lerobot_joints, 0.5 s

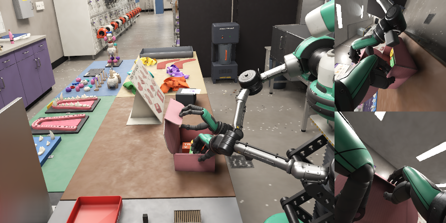R joints 73 16 -105 83 -57 -90 118, 616 19 978, 99 0 -10, 10 -1 99, 34, tips 15 23 124, 21 72 126, 3 73 125, -13 71 121, -27 73 109. L joints 47 53 -51 101 96 -39 -77, 550 114 869, 52 -22 -82, 2 97 -25, 6, tips 15 -37 124, 20 -57 125, 4 -59 126, -12 -59 121, -27 -55 109. Torso joints 238. Base. Camera 564 1059 1476, 10 -91 -40, -99 -9 -5
{"right_j1.pos": 73.4, "right_j2.pos": 16.5, "right_j3.pos": -104.9, "right_j4.pos": 83.5, "right_j5.pos": -56.8, "right_j6.pos": -89.7, "right_j7.pos": 117.7, "right_grip.pos": 35, "right_thumb_x.pos": 15.4, "right_thumb_y.pos": 23.3, "right_thumb_z.pos": 124.5, "right_index_x.pos": 21.1, "right_index_y.pos": 71.7, "right_index_z.pos": 125.8, "right_middle_x.pos": 3.2, "right_middle_y.pos": 72.8, "right_middle_z.pos": 124.6, "right_ring_x.pos": -12.6, "right_ring_y.pos": 71.4, "right_ring_z.pos": 121.4, "right_little_x.pos": -27.4, "right_little_y.pos": 73.0, "right_little_z.pos": 109.3, "left_j1.pos": 47.4, "left_j2.pos": 52.6, "left_j3.pos": -50.7, "left_j4.pos": 100.7, "left_j5.pos": 95.8, "left_j6.pos": -39.5, "left_j7.pos": -76.7, "left_grip.pos": 6, "left_thumb_x.pos": 14.8, "left_thumb_y.pos": -36.9, "left_thumb_z.pos": 123.9, "left_index_x.pos": 20.5, "left_index_y.pos": -56.9, "left_index_z.pos": 124.7, "left_middle_x.pos": 4.4, "left_middle_y.pos": -58.9, "left_middle_z.pos": 125.9, "left_ring_x.pos": -12.0, "left_ring_y.pos": -58.6, "left_ring_z.pos": 121.0, "left_little_x.pos": -27.2, "left_little_y.pos": -55.1, "left_little_z.pos": 109.1, "t1.pos": 238.4, "forward.pos": 0.0, "left.pos": 0.0, "turn_left.pos": 0.0}

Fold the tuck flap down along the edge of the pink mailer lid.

{"right_j1.pos": 75.9, "right_j2.pos": 22.2, "right_j3.pos": -100.6, "right_j4.pos": 99.4, "right_j5.pos": -47.1, "right_j6.pos": -88.9, "right_j7.pos": 106.4, "right_grip.pos": 100, "right_thumb_x.pos": 15.3, "right_thumb_y.pos": -10.7, "right_thumb_z.pos": 123.1, "right_index_x.pos": 21.1, "right_index_y.pos": 102.6, "right_index_z.pos": 124.3, "right_middle_x.pos": 4.2, "right_middle_y.pos": 104.7, "right_middle_z.pos": 125.2, "right_ring_x.pos": -12.6, "right_ring_y.pos": 104.5, "right_ring_z.pos": 121.5, "right_little_x.pos": -27.5, "right_little_y.pos": 100.7, "right_little_z.pos": 104.4, "left_j1.pos": 47.3, "left_j2.pos": 52.5, "left_j3.pos": -50.7, "left_j4.pos": 100.4, "left_j5.pos": 95.9, "left_j6.pos": -39.5, "left_j7.pos": -76.9, "left_grip.pos": 0, "left_thumb_x.pos": 16.6, "left_thumb_y.pos": -43.1, "left_thumb_z.pos": 122.1, "left_index_x.pos": 20.4, "left_index_y.pos": -52.9, "left_index_z.pos": 123.7, "left_middle_x.pos": 4.4, "left_middle_y.pos": -52.3, "left_middle_z.pos": 122.9, "left_ring_x.pos": -12.4, "left_ring_y.pos": -57.0, "left_ring_z.pos": 120.6, "left_little_x.pos": -27.3, "left_little_y.pos": -55.0, "left_little_z.pos": 109.1, "t1.pos": 238.8, "forward.pos": 0.2, "left.pos": -0.1, "turn_left.pos": 0.0}
